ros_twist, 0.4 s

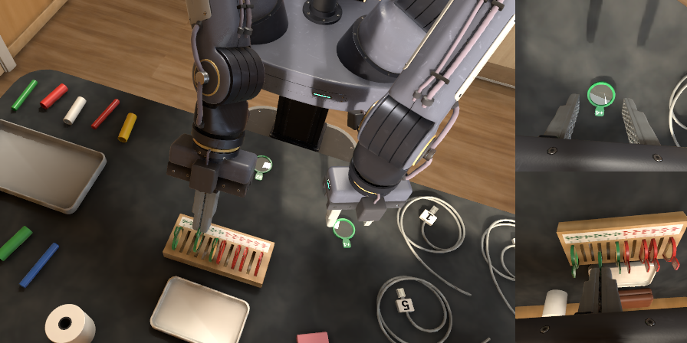R 565 -42 76, 50 2 -87, -3 100 0, 1. L 462 167 42, 1 0 -100, -38 92 0, 50. Camera 815 85 659, -52 -11 -84, -32 94 7

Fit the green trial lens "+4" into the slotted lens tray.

right_twist: {linear: {x: 0.000, y: 0.001, z: -0.015}, angular: {x: 0.00, y: 0.00, z: 0.00}}
right_gripper: {position: 0.000}
left_twist: {linear: {x: 0.001, y: 0.000, z: -0.061}, angular: {x: 0.00, y: 0.00, z: 0.00}}
left_gripper: {position: 0.050}
